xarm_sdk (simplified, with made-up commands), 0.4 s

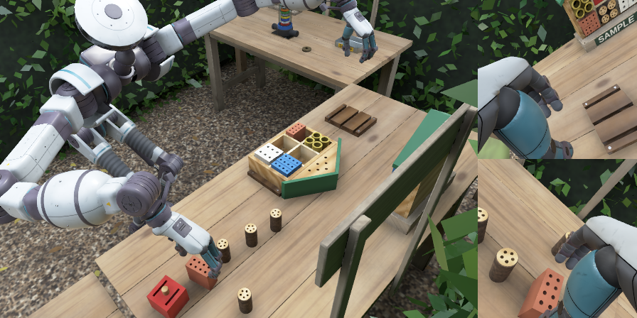R 829 -508 106, 0 0 -100, 100 -4 0, 84, tips 21 6 153, 29 110 155, 6 110 155. L 940 471 244, 1 0 -100, -95 30 0, 51, tips 21 -23 153, 30 -94 155, 6 -94 154. Camera 1230 -882 940, -40 62 -68, 87 49 -7
right.set_servo_cartesian([829.2, -508.5, 106.3, -179.9, -0.1, 87.8])
right.set_gripper_position(598)
right.move_thumb(21.0, 5.8, 153.4)
right.move_index(29.5, 109.9, 155.0)
right.move_middle(5.8, 109.9, 154.9)
left.set_servo_cartesian([940.3, 471.0, 244.2, -179.7, 0.2, -107.6])
left.set_gripper_position(361)
left.move_thumb(21.2, -22.6, 152.9)
left.move_index(30.2, -93.6, 154.8)
left.move_middle(5.6, -93.5, 154.4)

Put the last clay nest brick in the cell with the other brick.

right.set_servo_cartesian([829.4, -508.3, 71.7, -179.8, -0.1, 87.8])
right.set_gripper_position(551)
right.move_thumb(21.0, 10.8, 153.4)
right.move_index(29.5, 106.9, 155.0)
right.move_middle(5.8, 104.9, 154.9)
left.set_servo_cartesian([940.4, 470.7, 244.0, -179.8, 0.2, -107.6])
left.move_thumb(21.3, -22.2, 152.9)
left.move_index(30.2, -93.6, 154.7)
left.move_middle(5.6, -93.6, 154.3)
